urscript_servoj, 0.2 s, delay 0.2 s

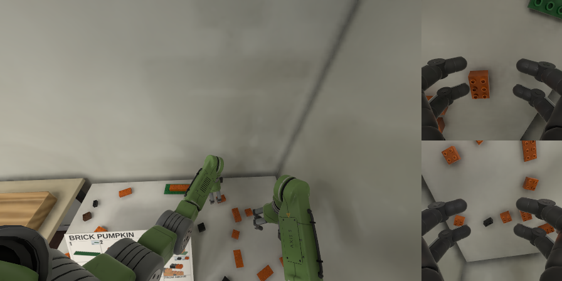R joints -3 -48 84 75 124 142 37, 381 -183 939, 0 0 -100, 0 100 0, 55, tips 18 -35 135, 18 35 135, -18 35 135, -18 -35 135. L joints -16 25 11 54 145 109 3, 563 59 787, 0 1 -100, 93 37 0, 55, tips 18 35 135, 18 -36 135, -18 -36 135, -18 36 135. Torso joints 762. Base. Camera 115 10 1613, 72 9 -69, 13 -99 0
servoj([-0.0499, -0.8463, 1.4601, 1.3103, 2.1680, 2.4848, 0.6477]) # right
rq_move(145) # right
set_thumb([0.018, -0.035, 0.135]) # right
set_index([0.018, 0.035, 0.135]) # right
set_middle([-0.018, 0.035, 0.135]) # right
set_ring([-0.018, -0.035, 0.135]) # right
servoj([-0.2830, 0.4321, 0.1911, 0.9357, 2.5248, 1.8999, 0.0493]) # left
rq_move(144) # left
set_thumb([0.018, 0.035, 0.135]) # left
set_index([0.018, -0.036, 0.135]) # left
set_middle([-0.018, -0.036, 0.135]) # left
set_ring([-0.018, 0.036, 0.135]) # left
set_torso([0.762])
set_base([0.000, 0.000, 0.0000])

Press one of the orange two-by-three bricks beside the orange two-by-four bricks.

servoj([-0.0503, -0.8467, 1.4597, 1.3112, 2.1687, 2.4848, 0.6484]) # right
rq_move(144) # right
set_index([0.018, 0.036, 0.136]) # right
set_middle([-0.018, 0.036, 0.136]) # right
set_ring([-0.018, -0.036, 0.136]) # right
servoj([-0.3808, 0.5133, 0.1252, 0.8556, 2.5693, 1.8109, 0.2481]) # left
rq_move(145) # left
set_middle([-0.018, -0.035, 0.135]) # left
set_base([0.000, 0.000, -0.0002])
